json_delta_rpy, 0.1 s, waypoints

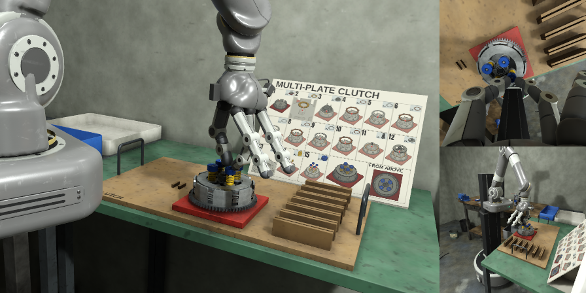R 481 8 134, 0 0 -100, -5 -100 0, 6, tips 0 -16 176, 30 124 158, 0 14 178, -30 124 157. Camera -69 -545 360, 66 71 -25, 74 -66 7

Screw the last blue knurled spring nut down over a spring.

{"arm": {"position": {"x": 2.2, "y": 0.3, "z": 0.0}, "rotation": {"roll": 0.2, "pitch": 0.2, "yaw": 36.7}, "thumb": {"thumb_x": 0.0, "thumb_y": -0.4, "thumb_z": 0.3}, "index": {"index_x": 0.0, "index_y": -0.2, "index_z": 0.3}, "middle": {"middle_x": 0.0, "middle_y": -0.7, "middle_z": -0.1}, "ring": {"ring_x": 0.0, "ring_y": -0.5, "ring_z": 0.8}}}
